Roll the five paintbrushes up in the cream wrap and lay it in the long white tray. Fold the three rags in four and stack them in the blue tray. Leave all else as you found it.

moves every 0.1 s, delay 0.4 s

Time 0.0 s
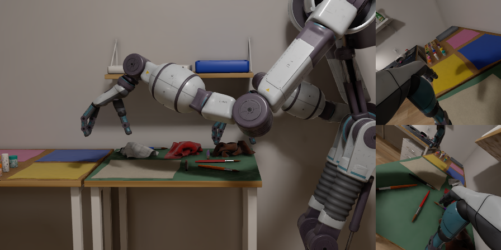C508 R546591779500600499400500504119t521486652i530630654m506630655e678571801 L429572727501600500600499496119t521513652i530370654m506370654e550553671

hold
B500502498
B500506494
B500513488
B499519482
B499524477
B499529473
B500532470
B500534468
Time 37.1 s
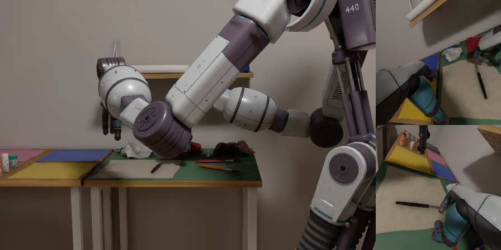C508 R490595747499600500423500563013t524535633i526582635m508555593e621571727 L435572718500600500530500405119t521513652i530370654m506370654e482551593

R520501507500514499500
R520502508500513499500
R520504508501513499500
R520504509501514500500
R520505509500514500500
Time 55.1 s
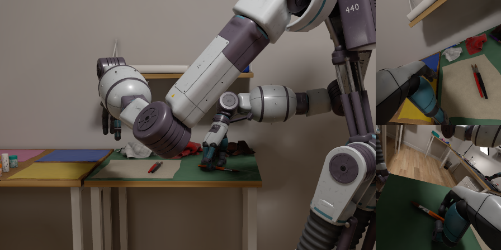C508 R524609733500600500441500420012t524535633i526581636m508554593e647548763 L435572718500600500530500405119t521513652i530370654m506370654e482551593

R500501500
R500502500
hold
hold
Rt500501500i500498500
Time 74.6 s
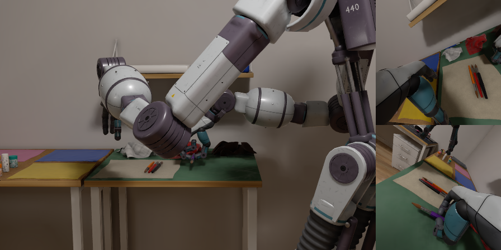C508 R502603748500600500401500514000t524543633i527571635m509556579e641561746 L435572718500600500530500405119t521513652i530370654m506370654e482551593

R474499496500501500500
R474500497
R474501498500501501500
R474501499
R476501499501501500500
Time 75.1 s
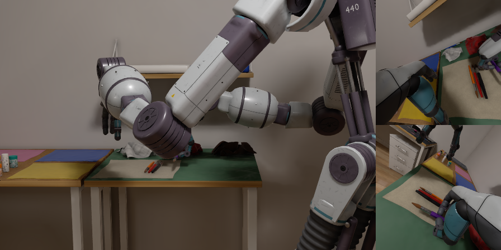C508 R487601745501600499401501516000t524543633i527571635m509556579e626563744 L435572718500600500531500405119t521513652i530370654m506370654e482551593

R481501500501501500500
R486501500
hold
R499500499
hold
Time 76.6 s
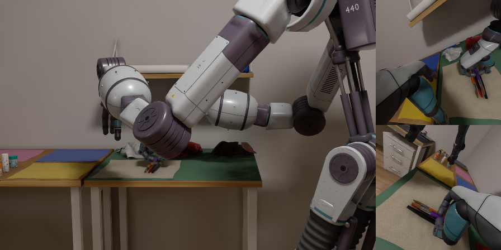C508 R469604743500600500402500518000t524543633i527571635m509556579e608562740 L435572718500600500530500405119t521513652i530370654m506370654e482551593

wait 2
Rt500502499i500498499
Rt500499500i500499500
Ri500501500
hold
Rt500499500i500502500
Rt500496500i499506500m500499505
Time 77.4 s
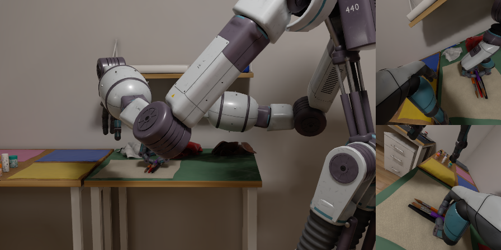C508 R469606743500600500401500517000t524543633i527571635m509556579e609562739 L435572718500600500530500405119t521513652i530370654m506370654e482551593

Rt500492501i499509500m500500507
Rt500494500m500500507
Rt500497500m500500507
Rm500499506
Rm500499505
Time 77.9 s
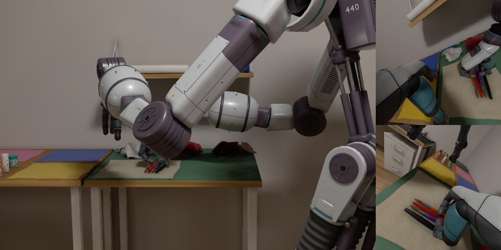C508 R469606743500600500401500517004t524540633i527575636m509555582e609562739 L435572718500600500530500405119t521513652i530370654m506370654e482551593

hold
hold
R500492500
R500484500m500500501
R502481500500501500500
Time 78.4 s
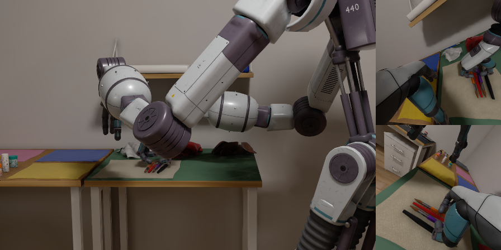C508 R469606743500600500401500517011t524536633i526581636m509554592e609562739 L435572718500600500530500405119t521513652i530370654m506370654e482551593

R505484500
R513486500
R522487501500501500500
R531490502
R537492501500501499500e533501509
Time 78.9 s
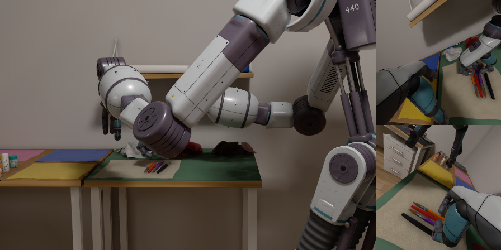C508 R470600743499600500402499518011t524535633i526581636m509554593e609562740 L435572718500600500530500405119t521513652i530370654m506370654e482551593

R542494501500502499500
R543494502
R542495502
R541495502500501499500
R538496503500502499500
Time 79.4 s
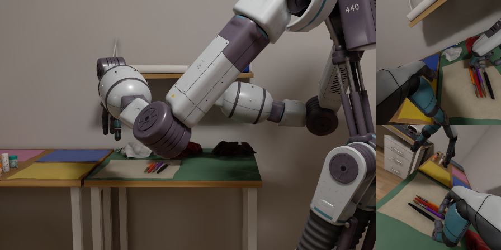C508 R485594743500600500402500520011t524535633i526581636m509554593e621563743 L435572718500600500530500405119t521513652i530370654m506370654e482551593

R535495504499502499500
R533495504499502499500
R533496505
R533496506500502500500
R534496507
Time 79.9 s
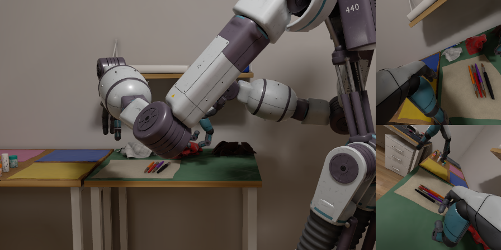C508 R507591744499600500403499522011t524535633i526581636m509554593e643562745 L435572718500600500530500405119t521513652i530370654m506370654e482551593

R534496507500502499500
R534497508500502499500
R533497509
R533497509500502500500
R532498509
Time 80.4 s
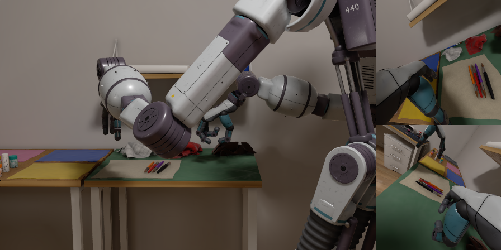C508 R526588747499600500403499526011t524535633i526581636m509554593e662558746 L435572718500600500530500405119t521513652i530370654m506370654e482551593

R530499509500502499500
R524499508
R517499506
R509500503
hold
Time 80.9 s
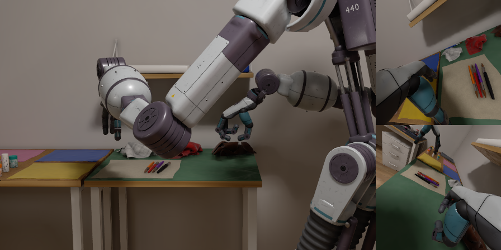C508 R544586751499600500404499529011t524535633i526581636m509554593e681550747 L435572718500600500530500405119t521513652i530370654m506370654e482551593

hold
hold
L500500505t500499500i500501500m500502500
L500501510500501500500t500495501i500505501m500505500
L500502516500502500500t500492501i500508501m500508500
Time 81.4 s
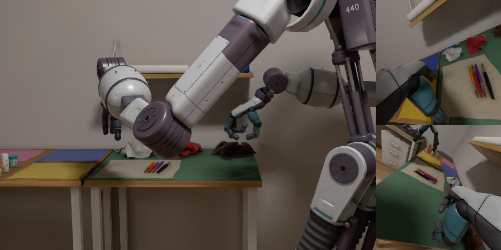C508 R551586753500600500405500530011t524535633i526581636m509554593e690544748 L435572718500600500531500405119t521513652i530370654m506370654e482551593

L500503520500503500500t500490501i500510501m500510500
L501504523500503500500t500489500i500510500m500511500
L501504524500503500500t500489500i500510500m500511500
L500503524t500489500i500510500m500511500
L501504524500502501500t500489500i500511500m500511500
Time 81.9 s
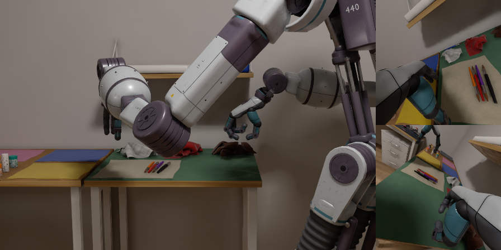C508 R550586753500600500405500530011t524535633i526581636m509554593e689545748 L435573723500600500528500404110t522507653i530377655m506376654e482551596

L501505523500503501500t500489500i500511500m500512500
L501505523501503500500t500489500i500510500m500512500
L500505523501503500500t500490500i500510500m500512500
L500505523500503500500t500491500i500511500m500511500
L501505523500503500500t500491500i500511500m500511500
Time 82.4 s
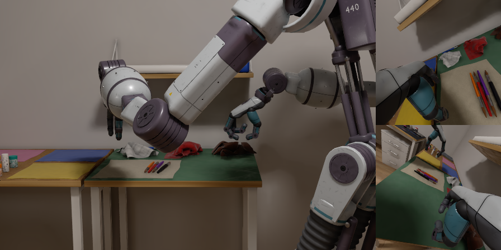C508 R550586753500600500405500530011t524535633i526581636m509554593e689545748 L436575736500600499524499403076t522491653i530394655m506393654e481551608

R500500500 L501506524501503500500t500491500i500506500m500505500
L501506523501503501500t500492500i500506500m500505500
L501506523500503501500t500499500m500502500
L501506523500502500500t500492498i500510498m500506499
L500506523500502500500t500499500i500501500m500501500
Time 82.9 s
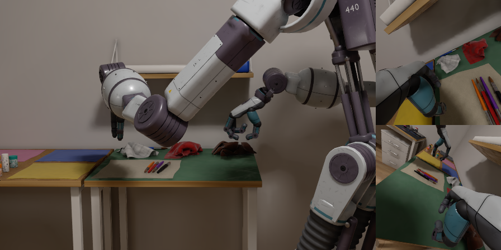C508 R550586753500600500405500530011t524535633i526581636m509554593e689545748 L437578749500600500518499402045t522476653i530410655m506411655e481549620

L500506522500503500500t500497500i500502500m500501500
L501506523501503500500t500493499i500503499m500502499
L501506523501503501500t500501500i500498500m500499500
L501507522500503501500
L501507522500502500500t500504501
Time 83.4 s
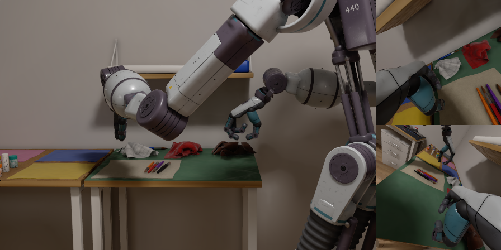C508 R550586753500600500405500530011t524535633i526581636m509554593e689545748 L437582761500600499513499401031t522468653i530417654m506416654e481547632

L501508523501502500500
L501508523501503500500
L501508522500503501500
L501508522500502501500
L502509522500502500500
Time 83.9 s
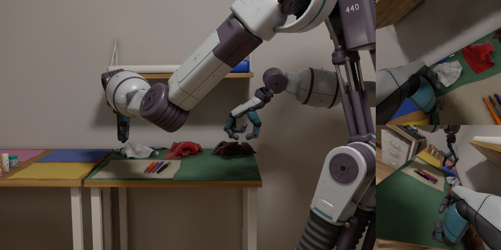C508 R550586753500600500405500530011t524535633i526581636m509554593e689545748 L438586774501600500507500400034t521469653i530415654m506415654e482543644

L501508521500503500500
L501508520
L501507516501502501500
L501505511
L500501506
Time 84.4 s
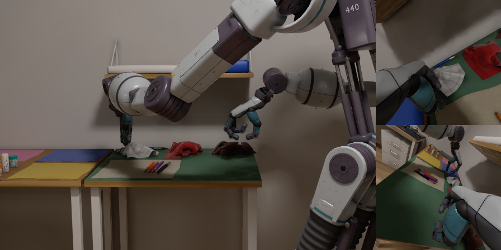C508 R550586753500600500405500530011t524535633i526581636m509554593e689545748 L439590786501600499502499400034t522469653i530415654m506415654e485537658

hold
L500501499
hold
hold
L501503500
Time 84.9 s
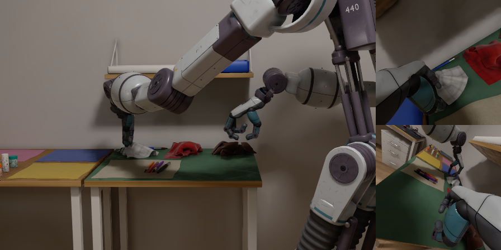C508 R550586753500600500405500530011t524535633i526581636m509554593e689545748 L439593793500600500499500400034t522469653i530415654m506415654e487532666

L503506500
L504508500
L504510500
L503512500
L502513500
L501512501
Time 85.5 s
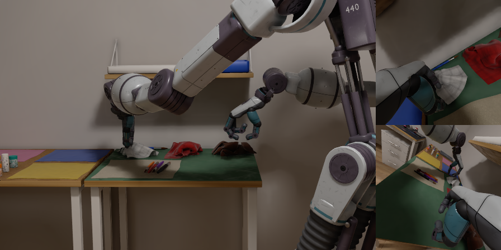C508 R550586753500600500405500530011t524535633i526581636m509554593e689545748 L440594792500600500500500400034t522469653i530415654m506415654e487533666

L500511501
L500509500
L500506500
L500504500
hold
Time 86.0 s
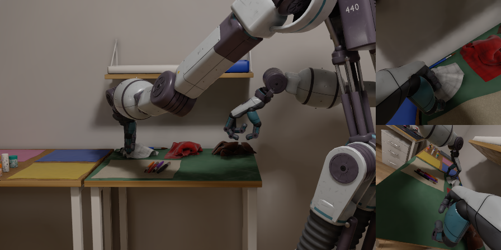C508 R550586753500600500405500530011t524535633i526581636m509554593e689545748 L441601792500600500499500400034t522469653i530415654m506415654e489535667

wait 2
L500501500
L500502500
L500503500
L500503500
L500503500
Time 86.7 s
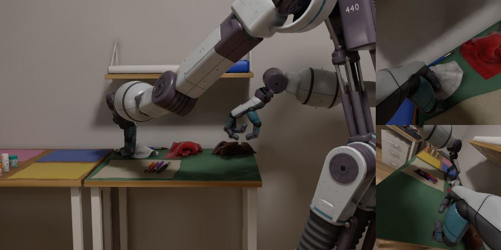C508 R550586753500600500405500530011t524535633i526581636m509554593e689545748 L441604793500600500499500400034t522469653i530415654m506415654e490534668

L500503500
L500503500
L500503500
hold
hold
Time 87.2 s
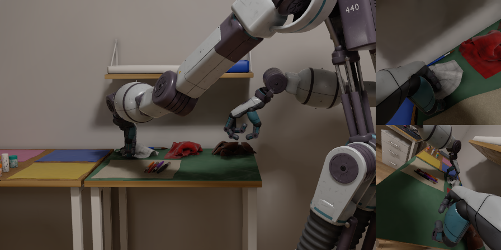C508 R550586753500600500405500530011t524535633i526581636m509554593e689545748 L441605793500600500499500400034t522469653i530415654m506415654e490534668

Lt500501500
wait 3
Lt500499500i500501500m500501500
Lt500496500i500505500m500504500
hold
Li500505500m500504500
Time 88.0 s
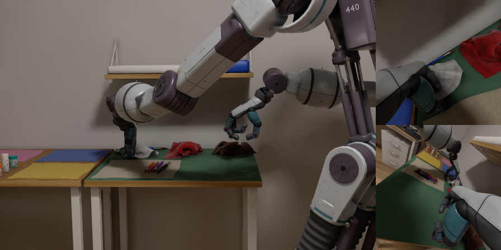C508 R551586753500600500405500530011t524535633i526581636m509554593e689545748 L442605793500600500500500400034t521469653i530415654m506415654e490534668

Lt500495500i500505500m500504500
Lt500495500i500505500m500504500
Lt500495500i500505500m500504500
Lt500494500i500505500m500504500
Lt500494499i500505500m500504500
Lt500493499i500505500m500504500
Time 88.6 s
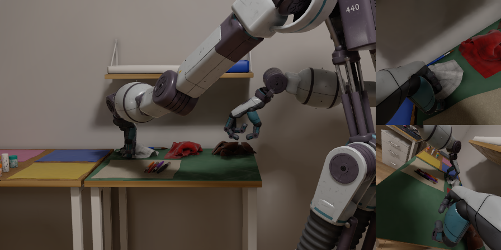C508 R551586753500600500405500530011t524535633i526581636m509554593e689545748 L442605792500600500499500400026t521467653i530422655m506420654e490534668

Lt500493499i500505500m500504500
Li500506500m500504500
Lt500496500i500506500m500504500
Lt500496500i500506499m500504500
Lt500496500i500507499m500504500
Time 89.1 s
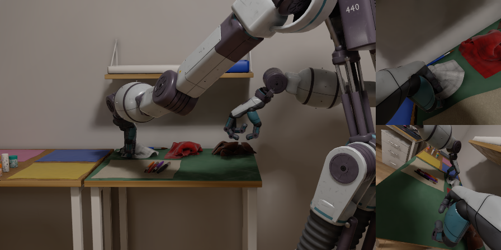C508 R551586753500600500405500530011t524535633i526581636m509554593e689545748 L442605793500600500499500400013t521462653i530429655m506426654e490534668

L500504499t500495500m500505500
Lt500494500m500505500
Lt500499500m500505500
Lm500506500
L499504499t500495499m500501500
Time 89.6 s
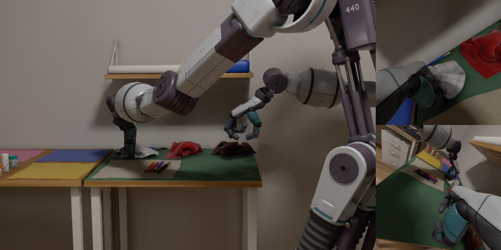C508 R551586753500600500405500530011t524535633i526581636m509554593e689545748 L442605793500600500500500400003t522457653i530436655m506431654e490534668

Lt500488497i500507497m500502498
L500504498t501481494i499511496m500503497
Lt501477492i499514494m500506496
Lm501505498
L499503500
hold
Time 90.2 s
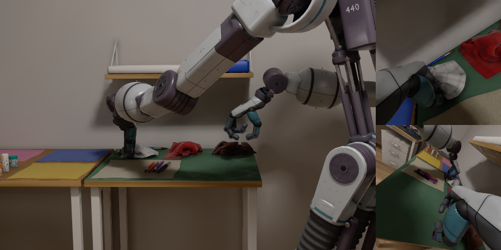C508 R551586753500600500405500530011t524535633i526581636m509554593e689545748 L442605793500600500499500400000t522457654i530437655m506435655e490534669

Lm500504498
hold
hold
L500504499
hold
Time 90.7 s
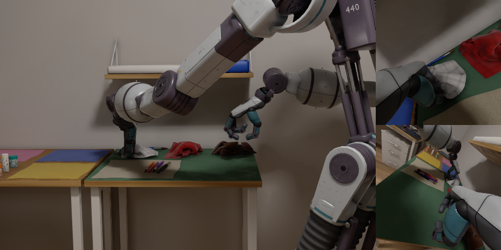C508 R550586753500600500405500530011t524535633i526581636m509554593e689545748 L441605793500600500500500400000t522455654i530437655m506437654e490534668

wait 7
L500500499
L501495499
L501489498
L501483498
L502482496501500500500
L503483495502499500500
L502484492503499500500
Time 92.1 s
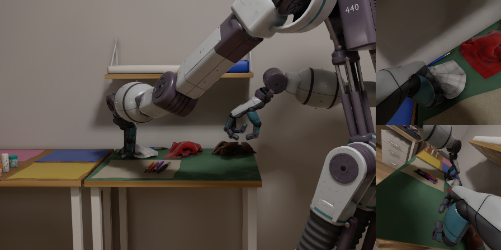C508 R550586753500600500405500530011t524535633i526581636m509554593e689545748 L442604792500600500500500400000t522455654i530436655m506437653e490535667

L502483491504499499500
L502483490504499499500
L502484489504498500500
L503484489504498500500
L503485488504499499500
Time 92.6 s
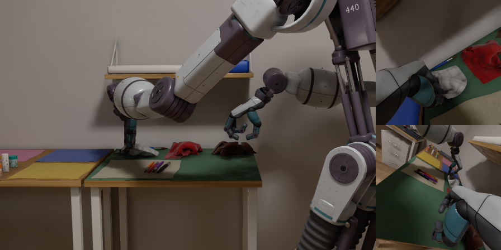C508 R550586753500600500405500530011t524535633i526581636m509554593e689545748 L442594790499600504501504400000t522455654i530436655m506438653e488538661

L503484488504499499500
L502484488503499500500
L503485489503499500500
L504485490503498500500
L504485489503498500500
